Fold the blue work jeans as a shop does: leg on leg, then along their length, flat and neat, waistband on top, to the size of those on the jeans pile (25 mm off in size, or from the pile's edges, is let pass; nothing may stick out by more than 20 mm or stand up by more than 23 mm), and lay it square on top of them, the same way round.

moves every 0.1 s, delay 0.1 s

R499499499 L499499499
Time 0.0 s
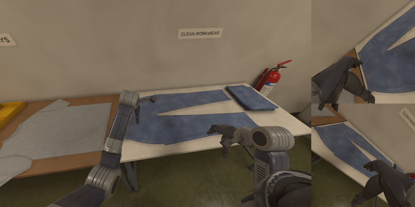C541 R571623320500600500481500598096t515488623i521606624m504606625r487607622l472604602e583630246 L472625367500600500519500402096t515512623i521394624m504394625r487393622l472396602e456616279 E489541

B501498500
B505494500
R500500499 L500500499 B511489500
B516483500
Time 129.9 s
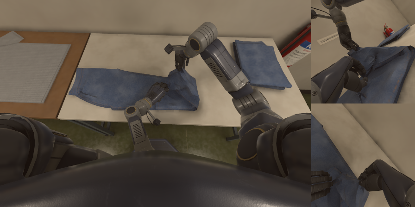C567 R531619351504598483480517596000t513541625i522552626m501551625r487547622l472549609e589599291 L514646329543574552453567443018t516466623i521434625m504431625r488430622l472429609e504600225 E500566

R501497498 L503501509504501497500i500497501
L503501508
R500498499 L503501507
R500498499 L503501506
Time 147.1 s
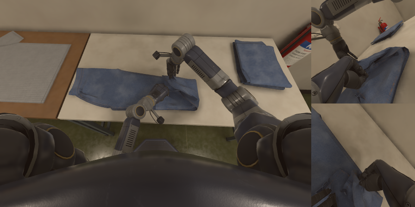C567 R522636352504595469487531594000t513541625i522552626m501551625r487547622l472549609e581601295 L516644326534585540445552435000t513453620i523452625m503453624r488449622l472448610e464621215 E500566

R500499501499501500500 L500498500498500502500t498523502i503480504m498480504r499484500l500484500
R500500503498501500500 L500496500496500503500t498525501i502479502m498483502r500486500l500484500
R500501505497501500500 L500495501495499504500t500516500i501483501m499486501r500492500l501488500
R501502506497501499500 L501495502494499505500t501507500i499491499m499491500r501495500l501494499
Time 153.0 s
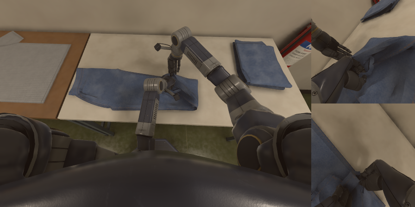C567 R524644362504587450493550586000t513542625i522552626m501551625r487547622l472549609e573595303 L520653337504600506443508418000t516455620i520441624m505441623r488441621l472440609e489616239 E500566

L498502497t503478488i499518493m500509497r500503500l501503500
Lt503477488r500503500
L499502498499501501500i498519493m500509497r500503500l500502500
Lt503476487
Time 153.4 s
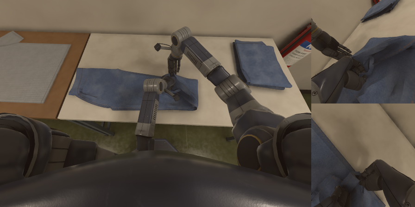C567 R524644362504587450493550586000t513542625i522552626m501551625r487547622l472549609e573595303 L520653337505600507443508418000t516455620i521442624m504443624r487444622l473443609e489616239 E500566

L498501499i500520492m501509496r500503500l500502500
Lt504475486m501510496
Li500521491l500502500
Lr500502500
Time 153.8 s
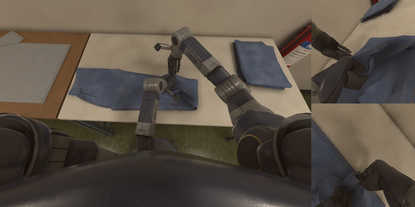C567 R524644362504587450493550586000t513542625i522552626m501551625r487547622l472549609e573595303 L520653337504600506442507419000t517455621i521442625m504444624r487447622l473445609e489616239 E500566

Lt502474486
Li495519492m501509496l500501500
Li494519492
Lm501510496r500501500
L499499499500500500500t501473485i494520491
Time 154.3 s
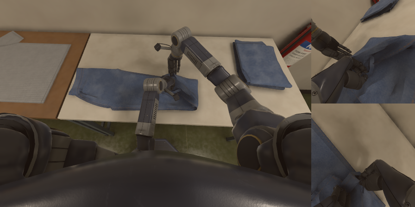C567 R524644362504587450493550586000t513542625i522552626m501551625r487547622l472549609e573595303 L520653337504600506442507419000t518455621i525443625m504445625r487449622l472447609e489616239 E500566

L499498498501500499500i497521491l500501500
L499498496501500498500r500501500
L498494494503500497500i500523490
L497490493505501496500
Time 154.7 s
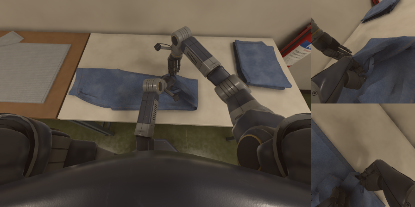C567 R524644362504587450493550586000t513542625i522552626m501551625r487547622l472549609e573595303 L520652337505600507442509419000t515454621i516441626m504446625r487449622l472448609e488616238 E500566

L496490491506501496500
L496491490506502496500t503473485m500510495
L496493490505502495500
L495495489505502495500
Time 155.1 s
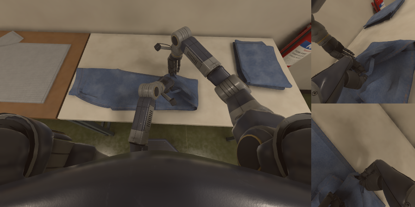C567 R524644362504587450493550586000t513542625i522552626m501551625r487547622l472549609e573595303 L519648334511598516441519421000t517454621i521441626m504445625r487450622l472448609e481620233 E500566

L495496488506503495500r500501500l500501500
L495496487506503495500m501511495
L495497487505502496500t503473484
L496498487504502496500i499525489e482502489
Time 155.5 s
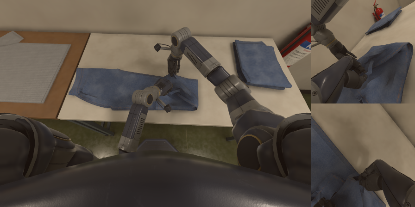C567 R524645361504586450492550586000t513542625i522552626m501551625r487547622l472549609e573595303 L517645330519595524441531426000t517454621i521441626m503444626r487450622l472449609e468624228 E500566

L497499489502502497500r500501500e489500491
Rt507539478 L499500491m502513493l500501500
L500502493499501500500t503475485i499527489m502514493
hold
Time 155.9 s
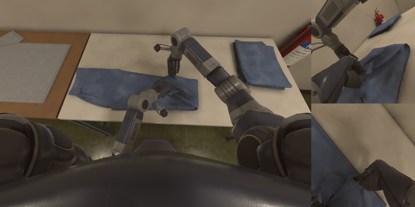C567 R524645361504586449492551586000t513541625i521551626m501551625r487547622l472549609e573595303 L516644328524593529441538429000t516451621i520439627m503443627r487451622l472449609e464624224 E500566

hold
Lr500501500
Li497528488
hold
R501496503 L501500493499501499500
R501496502
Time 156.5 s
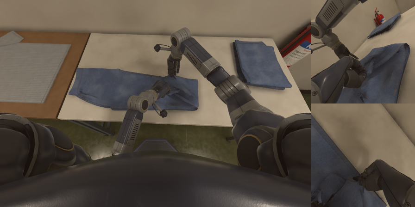C567 R524645361504586449492551586000t513541625i521551626m501551625r487547622l472549609e573595303 L515645328524593530441538429000t516450620i521439627m503442627r487452622l472450609e463624224 E500566

R500496499 L500500492
R499495497 L499500491500502500500
R499496495502501499500 L498500490500502499500
R498497494 L497500489500501498500
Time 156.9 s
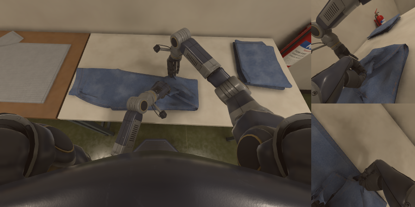C567 R523644359504587450492550586000t513541625i521551626m501551625r487547622l472549609e574597302 L515644326525592530440540430000t515450620i521439627m503443627r487452622l472450609e464623221 E500566

R497498493501501500500 L497501488501501498500
R497499492 L496502488502501498500
R496500492501502500500 L495503487502500497500
R495501492 L494504486502500497500
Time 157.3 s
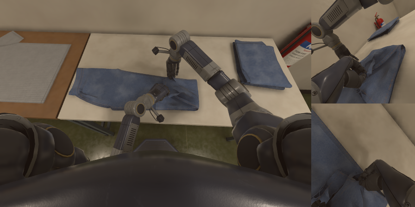C567 R522644355504587451493550587000t513541625i521551626m501551625r487547622l472549609e574598300 L514644323528590533441543432000t515450620i521439627m503443627r487452622l472450609e464621216 E500566

R495502492 L493505485502501497500
R495502493500502500500 L493505486502501498500
R497502496 L495504488501500499500
R498501498 L497503491
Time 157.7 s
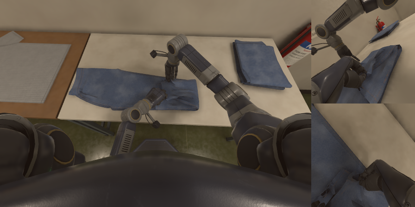C567 R519645351502587450495550587000t513541625i521551626m501551625r487547622l472549609e574601299 L511645319532587537443549434000t515450620i521439627m503443627r487452622l472450609e463618209 E500566

L499502494500500500500
L500501495
hold
hold
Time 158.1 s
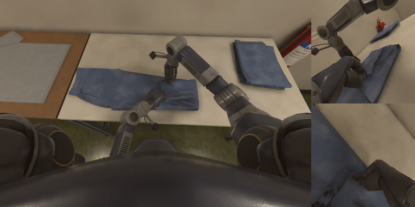C567 R519646350502587450496550587000t513541625i521551626m501551625r487547622l472549609e574601298 L510646318532587538444550434000t515450620i521439627m503443627r487452622l472450609e462617207 E500566

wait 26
L500500499500500500500
hold
hold
hold
hold
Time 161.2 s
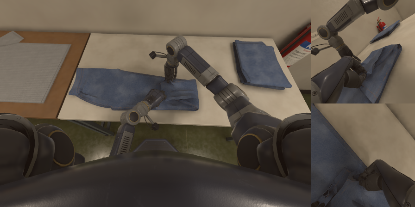C567 R519646351502587450496550587000t513541625i521551626m501551625r487547622l472549609e574601298 L510646319532586539444550434000t515450620i521439627m503443627r487452622l472450609e462617208 E500566

L500500496499501500500e496501501
L500500497498501500500e491504503
Le488504504
L500501496t504478487i499527489m501514493r500499500
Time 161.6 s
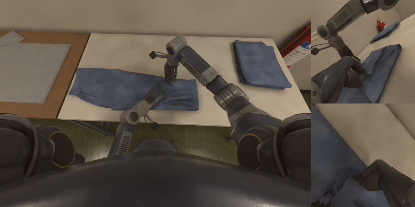C567 R519646351502587450496550587000t513541625i521551626m501551625r487547622l472549609e574601298 L510646319533587538444550434000t515450620i521439627m503443627r487452622l472450609e460618209 E500566

L500502494t502492495i499516493m501505495r499492501l498493501e494500498
L501503493t500515503i500499498m501492499r500484501l499483501e496500497
Lt501528504i502490498m501488498r499475501l500478500e500499498
Lt500530505i501489499m501486499r501482500
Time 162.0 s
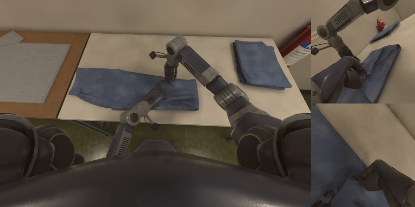C567 R519646351502587451496549587000t513541625i521551626m501551625r487547622l472549609e574601298 L510646318533587537444550434002t515456621i520439626m504438626r487442623l470440610e457619209 E500566

Lt500521502r501490499
Lt500507501i500496500m500495500l501496500
Lm500499500l501498500
Lt500498500m500501500
hold
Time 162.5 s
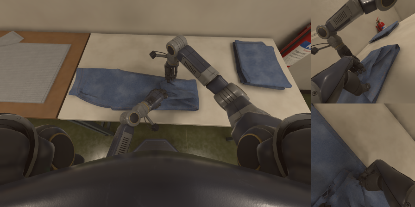C567 R519646351502587451496549587000t513541625i521551626m501551625r487547622l472549609e574601298 L510646317533587537444549434037t515479625i521428625m504427625r488428622l472426609e457618208 E500566

hold
hold
L500499499
L500499500
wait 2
L500499499
hold
L501498499
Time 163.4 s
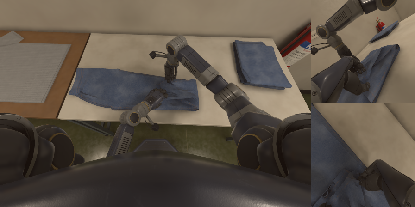C567 R519646351502587451496549587000t513541625i521551626m501551625r487547622l472549609e574601298 L510646317533587537444549434035t515479624i521428625m504428625r488428622l473426609e458619208 E500566

L502497498499499502500
L502496497497498503500
L503494495496497503500
L504492494496497503500
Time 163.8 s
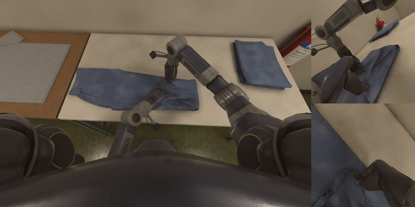C567 R519646351502587451496549587000t513541625i521551626m501551625r487547622l472549609e574601298 L511645317530589535444546432035t515479624i521428625m504428625r488428622l473426609e460618208 E500566

L504490493496497503500e510496497
L504490492497497503500e507497497
L503491493498498502500e505498498
L502492494498498501500e502499499
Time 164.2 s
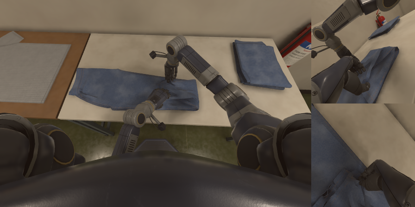C567 R519646351502587451496549587000t513541625i521551626m501551625r487547622l472549609e574601298 L513642314524592531445540426035t515479624i521428625m504428625r488428622l473426609e464616206 E500566

L502495495498499501500e499500501
L501497497499499501500e498502502
hold
L500499499
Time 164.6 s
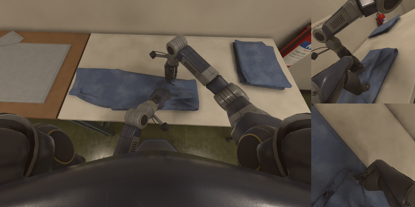C567 R519646351502587451496549587000t513541625i521551626m501551625r487547622l472549609e574601298 L513639312522593529446537424035t515479624i521428625m504428625r488428622l473426609e464616206 E500566

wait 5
L500500499
hold
hold
R500499499501500500500
Rt506531484i498484492m503494496r500505500l499504501
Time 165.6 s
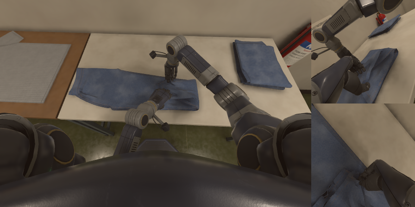C567 R519646351502587451496549587000t513541625i521551626m501551625r487547622l472549609e574601298 L514639312522593529446537424035t515479624i521428625m504428625r488428622l473426609e464616206 E500566

R500500499501500500500t503506496i499503499m502507499r499513501l497515502 L499500498500501500500
Rt502479501i500519501m501522501r499530502l499527500
R499499499502500500500t502473500i500522500m501522500r499527501l500522500 L498499499
Rt502471500i500520499m502517500r501518499 L496498498501501500500
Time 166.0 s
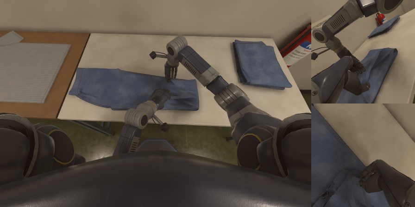C567 R519646351502588453496547588024t515528625i521566626m503569626r486572624l471572611e574601298 L513639312522593529446536424035t515479624i521428625m504428625r488428622l473426609e464616206 E500566

R500498500502500500500t500486499i500513498m501510499r501507498l502508499 L495497497
R500498501503500500500t500496500i500506500m500504500 L494497497
R500499501503500500500t500501500i500502500m500502500l501504499 L492497497500501500500
R500499501503500500500 L490497497
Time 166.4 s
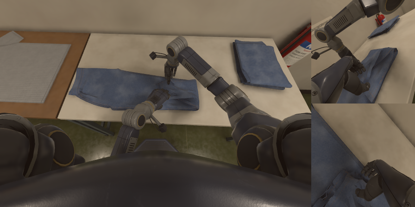C567 R519645352502590456496544590048t515514624i521578625m504578625r487578622l472580610e575602297 L511638311522593530445537425035t515479624i521428625m504428625r488428622l473426609e463616205 E500566

R500497501504499500500t500501500 L488497496500502500500
R501495503506497500500 L485495494501502500500
R502493506508496500500 L477493493501502500500
R503490508509496501500 L470493492500503500500
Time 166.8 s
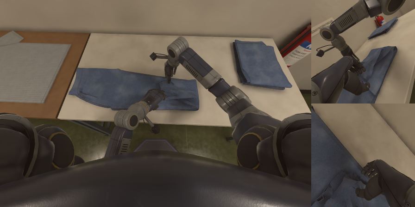C567 R520644354503593464492536593047t515516624i521577625m504578625r487578622l472580609e577603296 L503636309523593530442538427035t515479624i521428625m504428625r488428622l473426609e459615203 E500566

R504488507509495501500 L469492492500503500500
R505488504509494501500 L471493493500503500500e500497496
R507487501508492502500 L473495495500502500500
R509487498507490502500 L476495496500502499500
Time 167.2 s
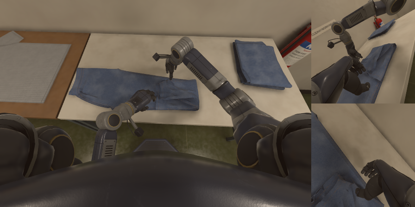C567 R522639357504597476484524596047t515516624i521577625m504578625r487578622l472580609e580603294 L492634307525592529440538430035t515479624i521428625m504428625r488428622l473426609e458614201 E500566

R512487497507490502500 L478495496500503499500
R514487497507490503500 L479496496501502499500
R516486496507490503500e518501485 L480496496501502499500
R517485496507490502500 L481496497501502500500
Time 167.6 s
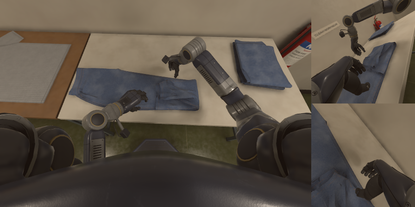C567 R527634357503599487469513594047t515516624i521577625m504578625r487578622l472580609e586605288 L482632305527592529438540433035t515479624i521428625m504428625r488428622l473426609e459614201 E500566

R518485495506490502500 L483497498501502500500
R518486495505491502500 L485498498501502499500
R516488495504493501500 L488499499500502499500
R512491495503494501500 L492499499500502500500
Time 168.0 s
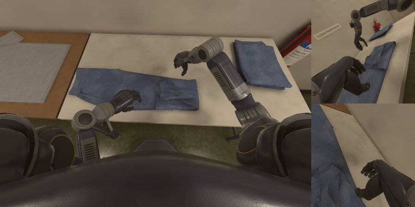C567 R536627355501600498454503589047t515516624i521577625m504578625r487578622l472580609e594606279 L475630305530591530436542435035t515479624i521428625m504428625r488428622l473426609e460616204 E500566

R508494496502496501500 L495499499
R506496498502498501500 L496500499
R502497498501499500500
hold
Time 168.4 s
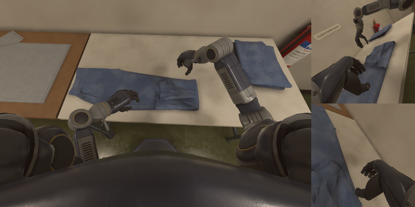C567 R539625355500600501450500587047t515516624i521577625m504578625r487578622l472580609e595606277 L473630305530591530435542436035t515479624i521428625m504428625r488428622l473426609e460616205 E500566

hold
hold
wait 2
R501500499
hold
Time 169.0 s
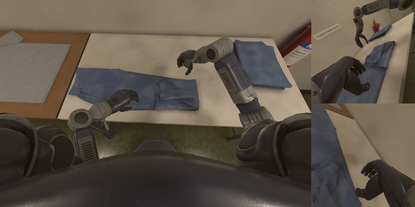C567 R539625354501600500450500587047t515516624i521577625m504578625r487578622l472580609e596606277 L473630305529591530435542436035t515479624i521428625m504428625r488428622l473426609e460616205 E500566

hold
hold
R500499489500504500500t500508500i500492500m500492500r500495500l500492500
R499500479500508500500t500505500i500498500m500499500r500494500l500494500
R499501475500509500500t501517497i500492499m500496499r500494500l500494500
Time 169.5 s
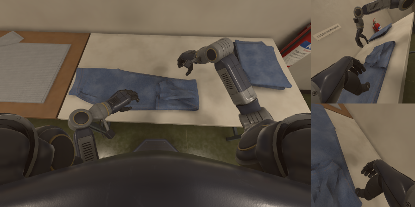C567 R539625353500600500453500588044t515517624i521576625m504576625r487578622l472579609e595607275 L473630305529591529435542436035t515479624i521428625m504428625r488428622l473426609e460616205 E500566

R500502475500509500500t500504500i500496500m500495500r500494500l500497500
R499502477500509500500t500503500m500496500r500495500l500496500e495511482
R499503478500509500500i500498501m500496501e494510483
R499504479500509500500t500507499i500497500m500499500
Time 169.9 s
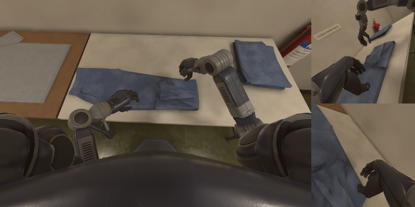C567 R539626341500600501467499594028t515526624i521569625m504570625r487569622l472571609e592614264 L473630305530591530435542436035t515479624i521428625m504428625r488428622l473426609e460616205 E500566

R499505479499509500500t502520494i500490497m500495498
R499505479499509500500t500503499i500497499m500498499
R500505480500509500500t499493502i500502501m500500501
R500505481500509499500i500506502
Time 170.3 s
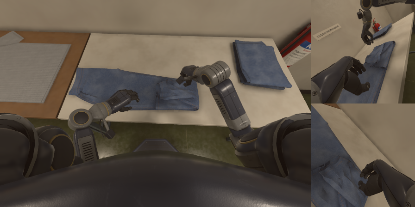C567 R539629332500600500481500598013t516537621i521563624m504567624r487568622l472570609e586620255 L473630305529591529435542436035t515479624i521428625m504428625r488428622l473426609e460616205 E500566

R499506482500509499500m500501501
R499507483499509500500e488506481
R499506483499509500500e493503482
R499507484500509500500e498501484
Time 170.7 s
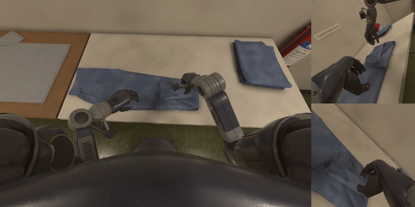C567 R539632325500600500495500600027t515526625i521568625m504568625r487568622l472570609e581623246 L473630305530591530435542436035t515479624i521428625m504428625r488428622l473426609e460616205 E500566

R499508484500508500500e504499487
R498510484500508500500
R496511483500508500500
R495513484499508500500e517492500
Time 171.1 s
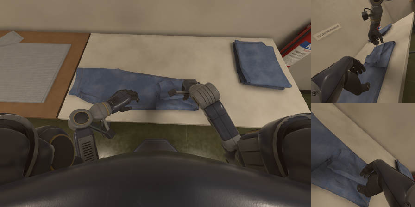C567 R538636318500600501508499600027t514526625i521568625m504568625r487568622l472570609e585621242 L473630305530591530435542436035t515479624i521428625m504428625r488428622l473426609e460616206 E500566

R496514485499508500500e518491505
R496513488500508500500e512494504
R496512491500508500500e507496505
R497510494500506500500e505497507
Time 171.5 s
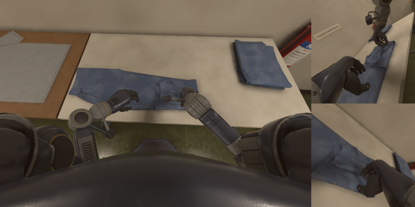C567 R536641313499600501521500598027t515526625i521568625m504568625r487568622l472570609e591618244 L473630305529591530435542436035t515479624i521428625m504428625r488428622l473426609e460616206 E500566

R499509497500504500500e504498506
R500508499e502498502
R500506500e501498500
R500505501e500499501
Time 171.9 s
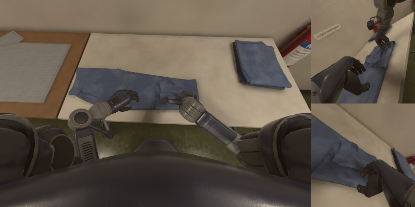C567 R536645312500600500526500597027t515526625i521568625m504568625r487568622l472570609e593617245 L473630305529591530435542436035t515479624i521428625m504428625r488428622l473426609e460616205 E500566

R500505502500500500500e500500501
R500503503e499500501
R500502503
R501501504
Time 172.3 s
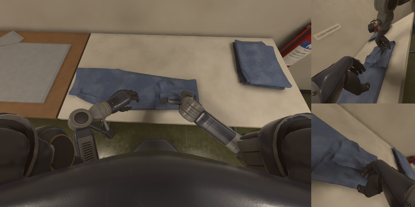C567 R536647313500600500526500597027t515526625i521568625m504568625r487568622l472570609e593617245 L473630305529591530435542436035t515479624i521428625m504428625r488428622l473426609e460616206 E500566

R501501505
R501500506
R501500507
R502500507
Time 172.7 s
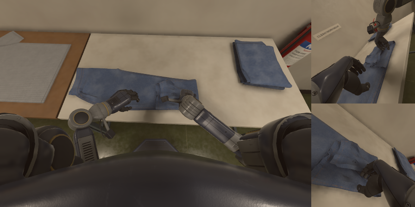C567 R536648315499600500526500597027t515526625i521568625m504568625r487568622l472570609e591618245 L473630305529591530435542436035t515479624i521428625m504428625r488428622l473426609e460616206 E500566

R502500506
R501500505
R500501504
R500501503
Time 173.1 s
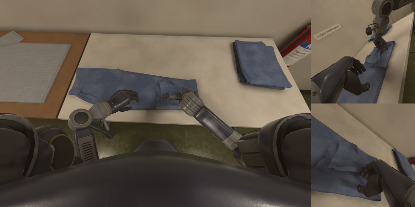C567 R537648319500600500526500597027t515526625i521568625m504568625r487568622l472570609e590619246 L473630305529591530435542436035t515479624i521428625m504428625r488428622l473426609e460616205 E500566

R500502501
R500503501
R501504501
R500504500
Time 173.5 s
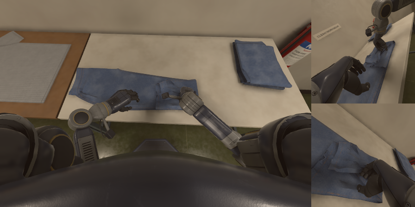C567 R537649320500600500526500597027t515526625i521568625m504568625r487568622l472570609e590619246 L473630305529591530435542436035t515479624i521428625m504428625r488428622l473426609e460616206 E500566

R500504500
hold
hold
hold
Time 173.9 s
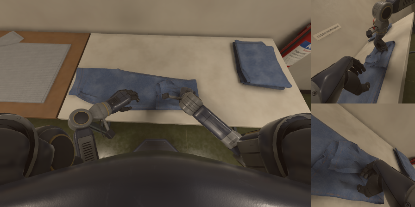C567 R537651320500600500526500597027t514526625i521568625m504568625r487568622l472570609e590619246 L473630305529591530435542436035t515479624i521428625m504428625r488428622l473426609e460616206 E500566

R500500499
Rt501507500i500495500m500495500r500494500l500495500
hold
Ri500495500m500495500r500494500l500495500
R500500500t500506500i500494500m500495500r500494500l500494500
Rt500505500i500494500m500495500r500494500l500494500
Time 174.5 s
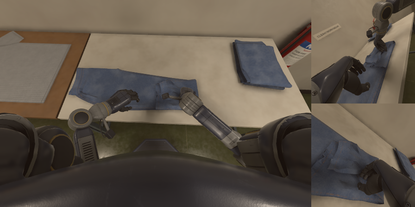C567 R537651320500600500526500597014t516533625i521562626m504562625r487561622l472564609e590619246 L473630305529591530435542436035t515479624i521428625m504428625r488428622l473426609e460616205 E500566

Rt499505500i500494500m500495500r500494500l500494500
R500500499500501499500t500506500i500494500m500494500r500494499l500494500
Rt500506500i500494500m500494500r500494499l500494500
R499501500t500506500i500493500m500494500r500494500l501494500
